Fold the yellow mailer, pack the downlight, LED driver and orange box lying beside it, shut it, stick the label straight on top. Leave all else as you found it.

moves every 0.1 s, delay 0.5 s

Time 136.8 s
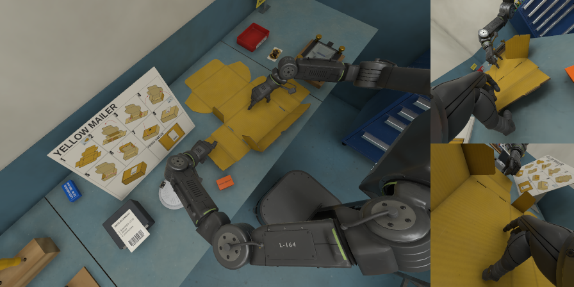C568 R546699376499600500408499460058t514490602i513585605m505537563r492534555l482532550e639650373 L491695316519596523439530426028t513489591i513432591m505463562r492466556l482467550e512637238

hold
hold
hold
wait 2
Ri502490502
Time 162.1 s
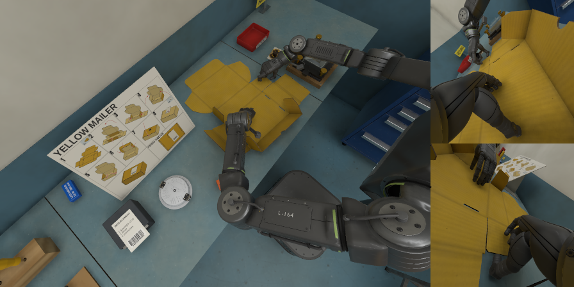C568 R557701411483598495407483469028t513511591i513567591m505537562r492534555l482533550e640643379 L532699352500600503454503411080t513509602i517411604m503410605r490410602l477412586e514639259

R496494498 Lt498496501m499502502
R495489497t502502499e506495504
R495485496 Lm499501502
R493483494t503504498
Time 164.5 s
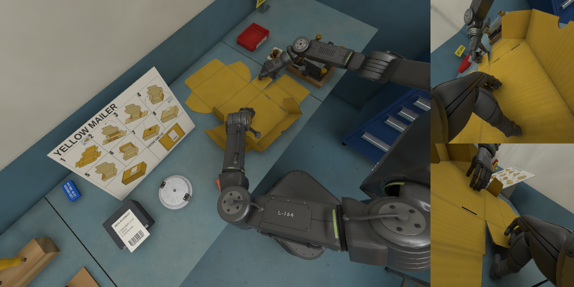C568 R556700410471595491410470470028t513511590i513567591m505537562r492534555l482533550e642646378 L532699352500600503454503411080t513509603i517411604m504410605r490410602l477412586e514639259

R476475480
R472482476
R470491474
R469501473500500500500
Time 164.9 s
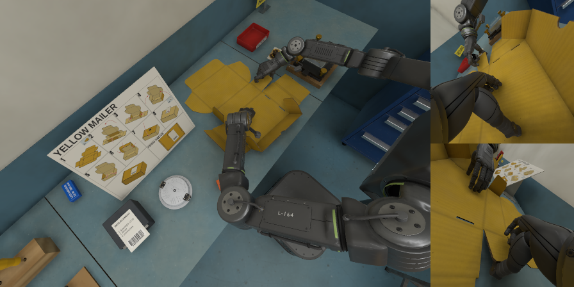C568 R552697406482598494407481469028t513511590i513567591m505537562r492534555l482533550e641643380 L532699352500600503454503411080t513509602i517411604m504410605r490410602l477412586e514639259

R469509474
R472519476
R475525479
R482528484
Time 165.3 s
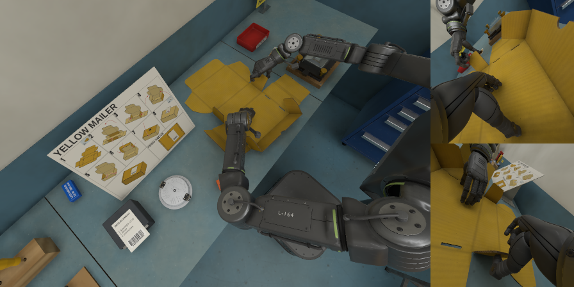C568 R545688400484598494407483469028t513511590i513567591m505537562r492534555l482533550e639640381 L532699352501600503454503411080t513509602i517411604m503410605r490410602l477412586e514639259

R487526489
R493522494
R496517497
R498511500
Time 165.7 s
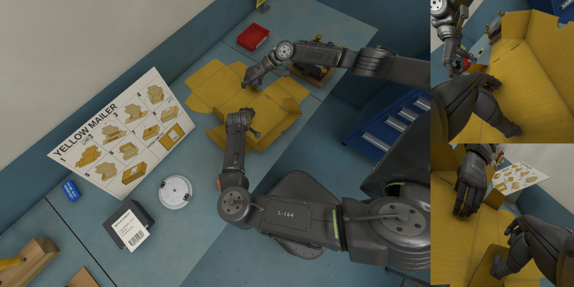C568 R535690391484599494407483469028t513511590i513567591m505537562r492534555l482533550e631641378 L532699352500600503454503411080t513509602i517411604m503410605r490410602l477412586e514639259

R499506500
R499493501
R499478501e509492512 Lt500497501m499502502
R498467500e509488514 Lt500497501
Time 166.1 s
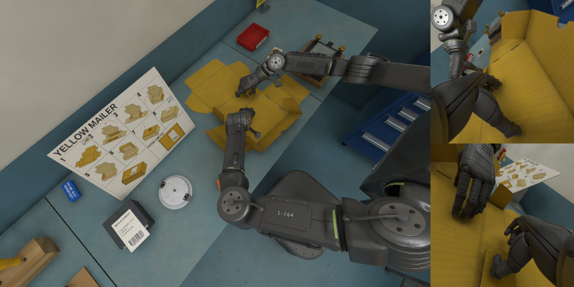C568 R530698386484598494407483469028t513511590i513567591m505537562r492534555l482533550e625644373 L532699352500600503454503411080t513509602i517411604m503410605r490410602l477412586e514639259

R499463500e509486514 Lm498502502
R503460504e510485515
R508458510
R514460518500498498500
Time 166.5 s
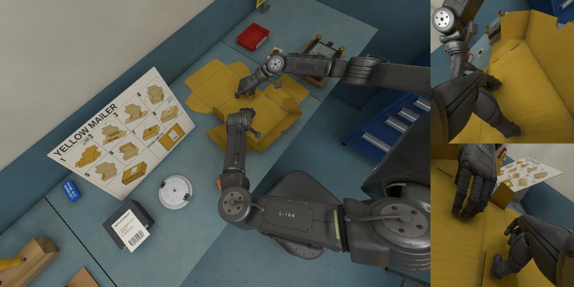C568 R530698386484599495406483469027t512512590i513567591m505537562r492534555l482533550e625644373 L532699352500600503454503411080t512509602i517411604m503410605r490410602l477412586e514639260

R518467525501495496500
R521480531502492493500
R522492537504490491500
R522499540504489489500
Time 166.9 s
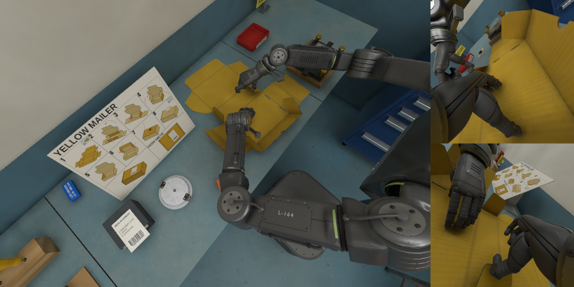C568 R530686386484599495407483469028t513511590i513567591m505537562r492534555l482533550e628640378 L532699352501600503454503411080t513509603i517411604m504410605r490410602l477412586e514639259

R520502538504489489500
R513502526
R507501514502496496500
hold
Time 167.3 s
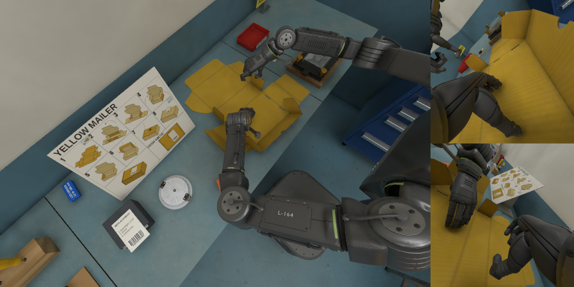C568 R535675393487599496407487465028t513511590i513567591m505537562r492534555l482533550e631634383 L532699352500600503454503411080t513509603i517411604m504410605r490410602l477412586e514639259

hold
Lm497501502
hold
hold
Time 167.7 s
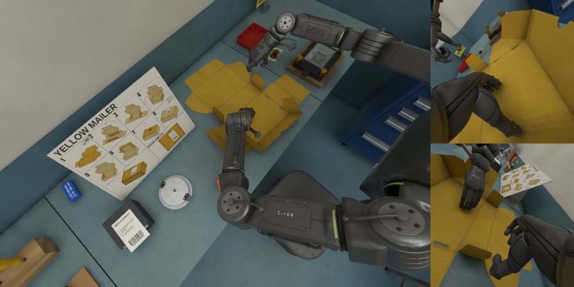C568 R542675405499600499412498453028t513511590i513567591m505537562r492534555l482533550e626628384 L532699352501600503454503411080t513509603i517411604m504410605r490410602l477412586e514639259

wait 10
Lm497501501
hold
hold
Lm497501502
hold
hold
hold
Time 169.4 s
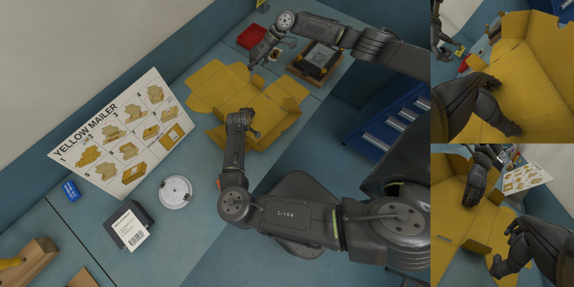C568 R543674406500600500412500452028t513511590i513567591m505537562r492534555l482533550e626627384 L532699352501600503454503411080t513509603i517411604m503410605r490410602l477412586e514639259

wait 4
Lm497501503
hold
hold
hold
R500506501t500501500i500499500
R500512501t501507500i501493500
R500516501t501512500i501488500
R499517502i501488500
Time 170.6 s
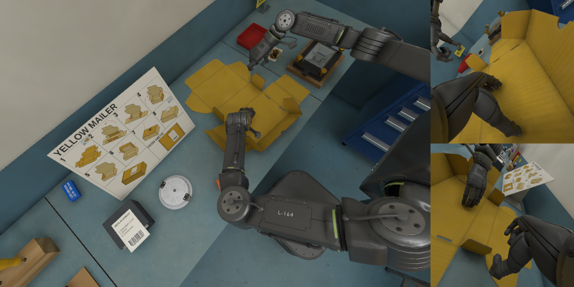C568 R543674406500600500412500452028t513511590i513567591m505537562r492534555l482533550e626627384 L532699352501600503454503411080t513509603i517411604m503410605r490410602l477412586e514639259

R499518501t501507500i500495500
R499519501t501504500i501496500 Lm497501501
R500520501t501503500i500498500
R500520501t500499499i502492498m500500499r500500499l500500499
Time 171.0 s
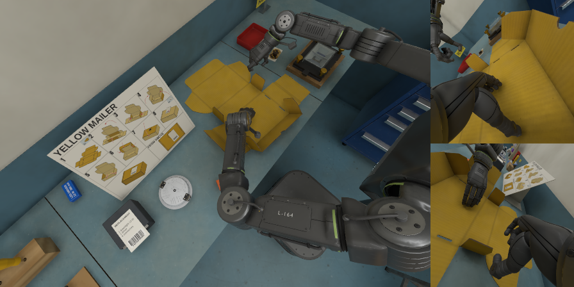C568 R543676406500600500412500452025t513513590i513566591m505537562r492534555l482533550e625628383 L532698352501600503454503411080t513509603i517411604m503410606r490410602l477412586e514639259

R500519501t500497500i500499500m500500501r500500501l501500500
R499516500t500500499i500498499m500500501r500500501l501500500
R500511501t501512496i501492496m500500498r500500499l500500499
Rt500501500i499502501m500500499r499500500l499500500
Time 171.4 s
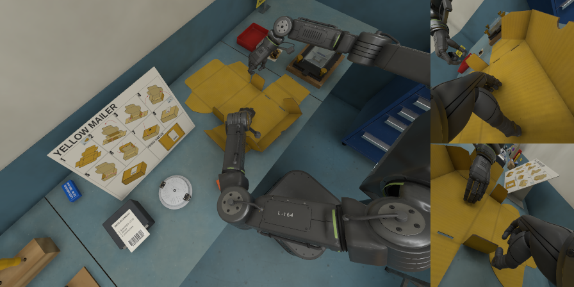C568 R543682406500600500412500452009t514524591i514555591m505537562r492534555l482533550e624630382 L532699352501600503454503411080t513509603i517411604m503410606r490410602l477412586e514639259

R500503501t500500501r499500500
Rm500500501r500500501l500500501 Lm497501502
Rt500498501m500500501
R499501500
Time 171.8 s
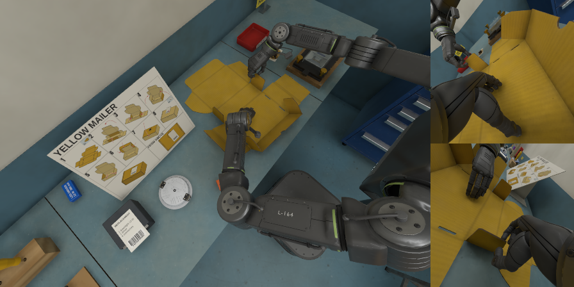C568 R543688406500600500412500452008t514523590i515551591m505537563r492534556l483533550e622632380 L532699352500600503454503411080t513509603i517411604m503410605r490410602l477412586e514639260

Rm500500501
hold
Rm500500501
hold
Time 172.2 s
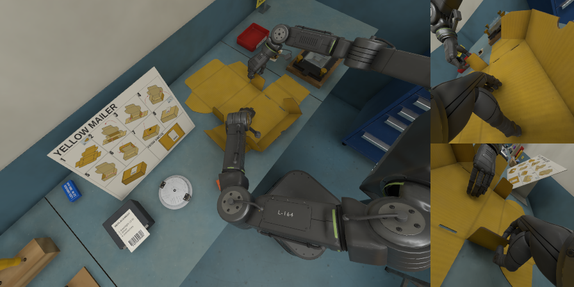C568 R543689407500600500412500452005t515526590i515553592m505537561r491534555l481533550e622632379 L532699352500600503454503411080t513509603i517411604m503410605r490410602l477412586e514639260

Rm500500501
hold
hold
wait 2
Rm500501501
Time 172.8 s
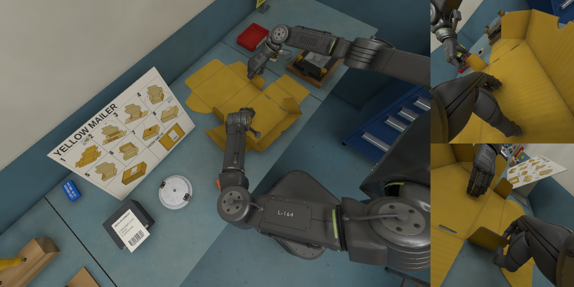C568 R543689406500600500412500452007t515525590i515553592m505536562r492534556l482533550e621632379 L532699352500600503454503411080t513509603i517411604m503410605r490410602l477412586e514639260

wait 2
Lm497501503
Rt500503500i501496500
Rt500504500i501495500m500499500
Rt500504500i501495500 Lm497501502
Ri500495500
Rt500502500i500495500
Rt500502500i501495500
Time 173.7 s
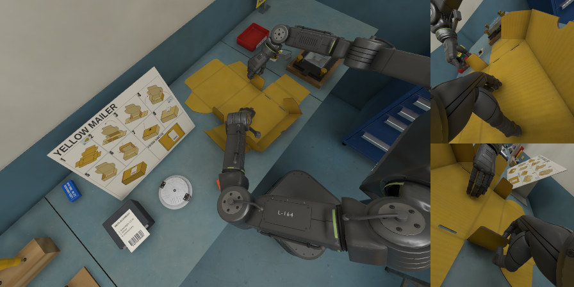C568 R543689406500600500412500452007t515525590i515554592m505537563r492534556l482533550e621632379 L532699352501600503454503411080t513509603i517411604m503410605r490410602l477412586e514639260

Rt500503500i501495499
Rt500504500i500500499m500501500 Lm497501501
Rt500501499i500498498
Rt501511493i502488492m500500498r500500498l501500498
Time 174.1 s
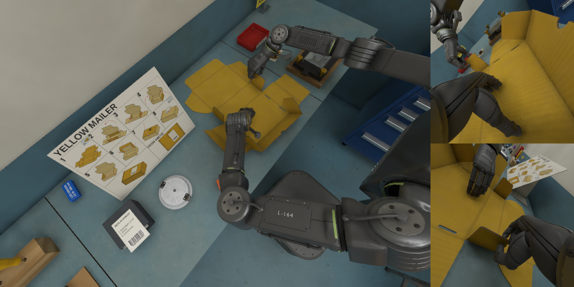C568 R543689406500600500412500452000t515529590i515547592m505536563r492534556l482533550e621632379 L532698352501600503454503411080t513509603i517411604m503410606r490410602l477412586e514639259

Rt503519485i505479483m500500497
R499501500t504524481i506476478r500500497
R499501499t504522483i505478480m500500497l501500498
R500499497502499501500t505524481i506477478m500500497r500500498
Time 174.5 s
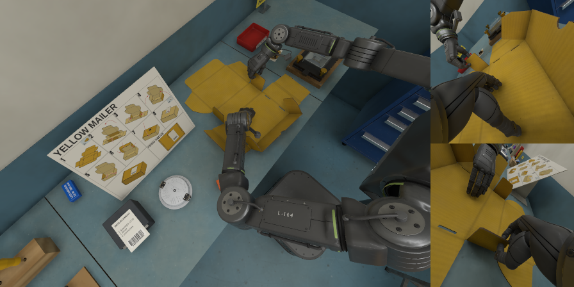C568 R543689406500600500412500452000t515532591i516545592m505536562r492534556l482533550e621632379 L532699352501600503454503411080t513509603i517411604m503410605r490410602l477412586e514639259

R503496495503498502500r500500498l501500498
R508493491506497503500t505523481m500500497r500500498l500500498e530505511
R512490488508497504500r500500498l500500498
R516490483510496506500
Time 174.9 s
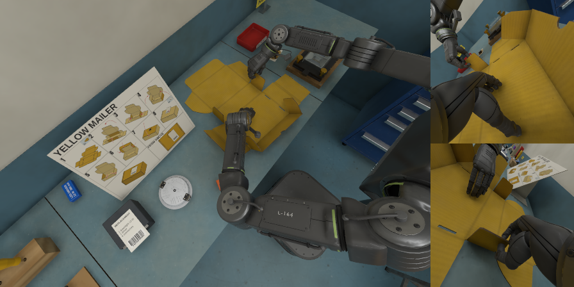C568 R543689406500600500412500452000t514532590i516545592m505537560r492534553l482533548e621632379 L532699352501600503454503411080t513509603i517411604m503410605r490410602l477412586e514639260

R519490479511495507500m500500498r500500498l500500498
R522493476512494508500
R523496474513493508500
R524502473513493508500m500501498r500501499l500501499
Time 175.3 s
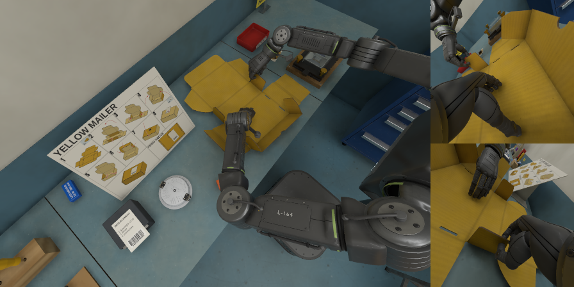C568 R543687404497600505413500450000t514533590i516545592m506537556r492533551l483533546e626633381 L532699352501600503454503411080t513509603i517411604m503410605r490410602l477412586e514639260

R524507473512493508500 Lm495502502
R522512476511493508500
R520515479510493507500
R516517483508494507500r500501499l500501499 Lt501497500
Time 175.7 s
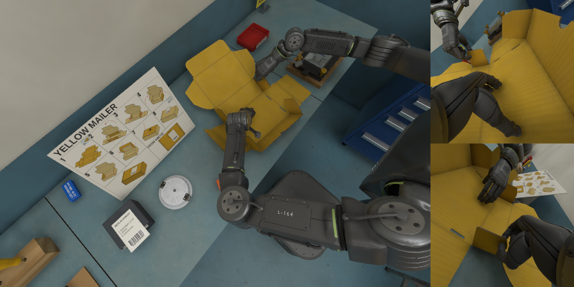C568 R549684398488598518416500445000t514533590i516545592m506537554r492533549l482533544e641635385 L532699352501600503453503412080t513509603i517411604m504410605r490410602l477412586e514639260

R513517486507495506500
R509516490506496505500
R506514493505497503500 Lm499505502
R503511497r499501499 Lt501498501
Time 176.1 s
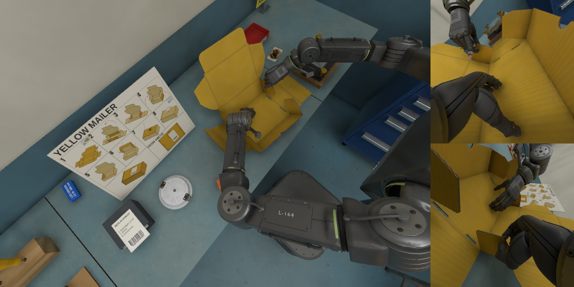C568 R556684390476592531421500439000t514533590i516545592m506538552r492534548l482534543e655637385 L532699352500600503453503412080t512509603i517411604m503409605r490410602l477412586e514639260

R501509500 Lm500507503
R500509501500500500500
Lm501508503
Lt500496501m502510503
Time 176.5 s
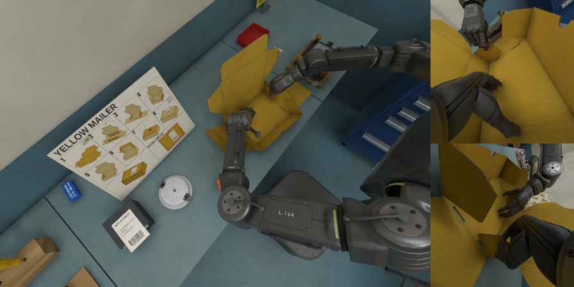C568 R560688385468587537425500434000t515533590i516545592m506538552r492535547l482535543e663639383 L532699352500600502454502411080t513509602i517411604m500407605r489410602l477412586e514639260

R499505501 Lm504511503
Lm505512503
Lm503513502
Lm504514502
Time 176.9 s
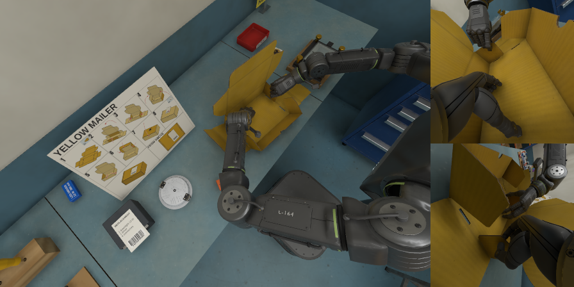C568 R561690385466586538425500434000t515533590i516545592m506538552r491536547l482535542e664640383 L532699352500600503454502411080t513510602i517411604m499406605r489410602l477412586e514639260

Lt499497500
Lm502514503
Lm501514503
R500504501
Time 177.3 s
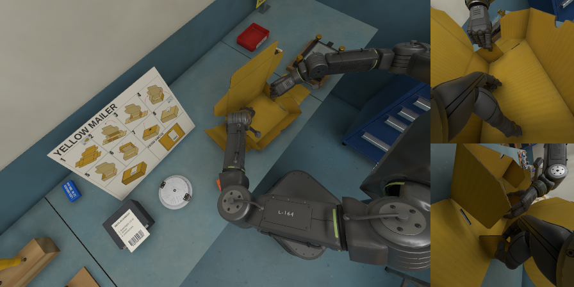C568 R561690385466586538425500434000t515533590i516545592m506538552r491536547l482535542e664640382 L532699352500600503454502411080t513510603i517411604m502406605r490410602l477412586e514639260

Lt500497501
Lm499513503
Lm499513503
Lm499513504
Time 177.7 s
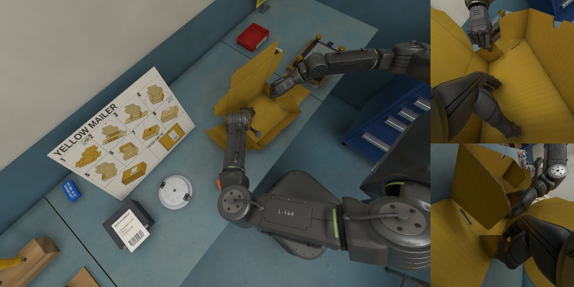C568 R561690385466586538425500434000t515533590i516545592m506538552r491536547l482535542e664640382 L532699352500600502454502411080t512510602i517411604m505409604r490410602l477412586e514639260

hold
Lm500514504
hold
Lt501497501
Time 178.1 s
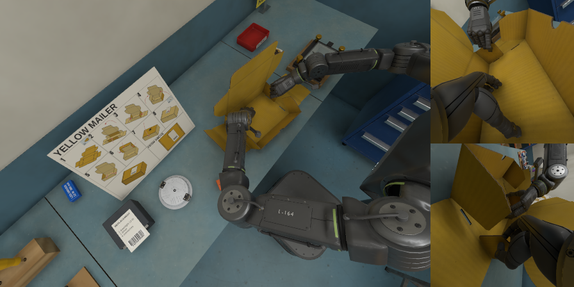C568 R561690385466586538425500434000t515533590i516545592m506538552r491536547l482535542e664640382 L532699352500600503454502411080t512510602i517411604m504410604r490410602l477412586e514639260

hold
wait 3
Lm500514502
hold
Lm499514502
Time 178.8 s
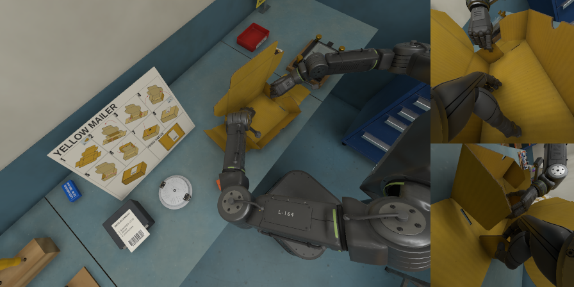C568 R561690385466586538425500434000t515533590i516545592m506538552r491536547l482535542e664640382 L532699352500600503454503411080t513510603i517411604m504410605r490410602l477412586e514639260

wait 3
R499504501 L500493496
R499505501 L501473495
L502454495e486477496
L504442496t500502500m501496499
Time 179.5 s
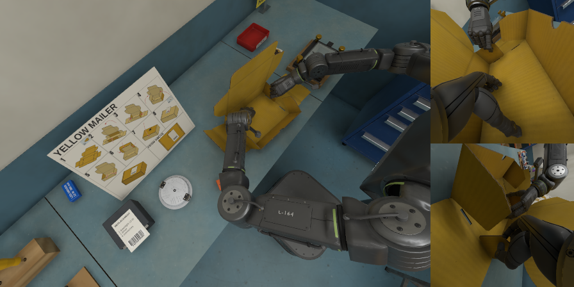C568 R561690385466586538425500434000t515533590i516545592m506538552r491536547l482535542e664640382 L532699352500600503454503411080t513510603i517411604m503411605r490410602l477412586e514639260

L510442494500497500500t499503500m501489499
L517447493502493499500m501489498
L529463490505488499500m500493499
L537479488507484498500m500497499
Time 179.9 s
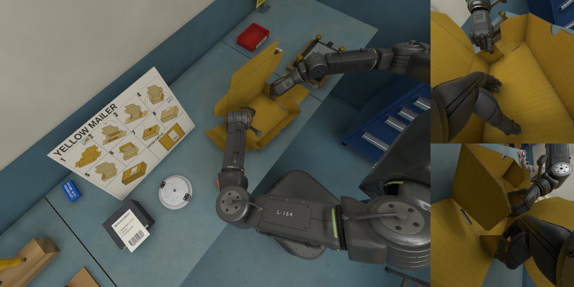C568 R561691385466586538425500434000t515533590i516545592m506538552r491536547l482535542e664641382 L532694352500600501454501411078t513507603i517411604m503422607r490410602l477412586e513638259

L544492487508481498500
L546498487509480497500
L547500488509479497500
L547500488510479497500
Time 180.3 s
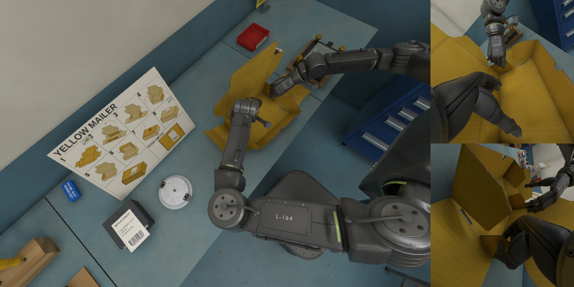C568 R561691385466586538425500434000t515533590i516545592m506538552r491536547l482535542e664641382 L536676350500600502458502409080t512510603i517411604m504413606r490410602l477412586e509630257

L546502488510479498500
L543507489509480498500
Rt503522483 L531522493507485498500
L516535499504491499500
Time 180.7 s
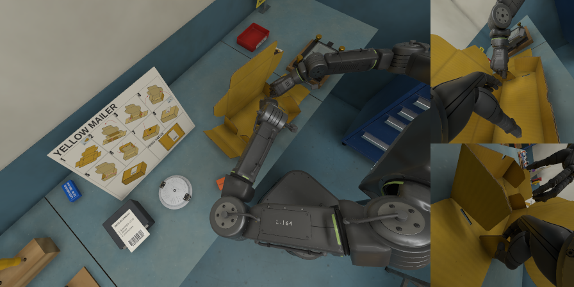C568 R561691385466586538425500434000t515533590i516545592m506538552r491536547l482535542e664641382 L550672346500599511479511403080t512510603i517411604m504411605r490410602l477412586e510634252

L500536507e512512495
L489528514e503502501
L481513520e496494508
R500505500501500500500 L478502524e493492512
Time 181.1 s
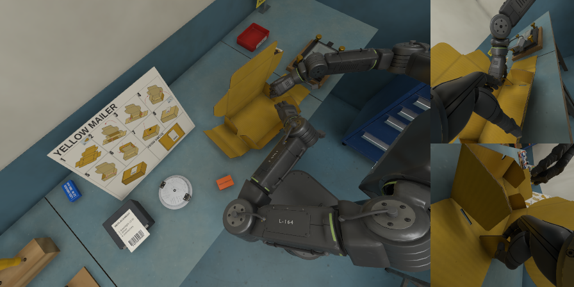C568 R561691385466586538425500434000t515533590i516545592m506538552r491536547l482535542e664641382 L565674342499598522502522402080t512510603i517411604m504411605r490410602l477412586e518647252

R500505500504500503500 L477495525e492490515
R499505499509500507500 L478493524e492490515
R500505499513500511500 L484494518
R500505498516500513500
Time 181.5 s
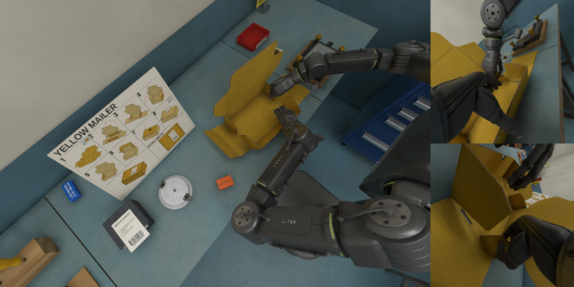C568 R561691385466586538425500434000t515533590i516545592m506538552r491536547l482535542e664640382 L566684345498597524508524403080t512510603i517411604m504411605r490410602l477412586e524654250

R500505498517500515500
R501505498518500515500
R501505498518500515500
R501506498517500514500 L500497499
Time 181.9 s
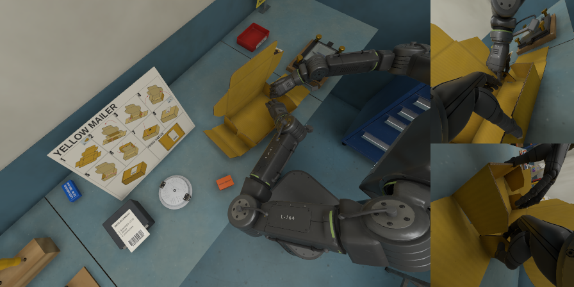C568 R560691385462582543425500434000t515533590i516545592m506538552r491536547l482535542e665641382 L558683353498597524507524403080t513511603i517411604m504411605r490410602l477412586e522651255

R501506498516500514500 L502484496
R502507499515500512500 L503468493t500498501
R502507499511500508500 L495457487500503500500
Rt505523480 L483455482500506500500t501500500
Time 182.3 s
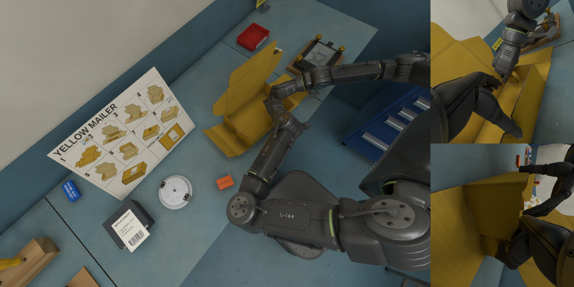C568 R560691385450565557425500434000t514533590i516545592m506538552r491536547l482535542e670646377 L557683355498597524508524403080t513512603i517411604m504411605r490410602l477412586e521650257

L468465472499509500500t500501500
L457476465498512500500
L451485459498514500500e475451442
L448488457498515500500
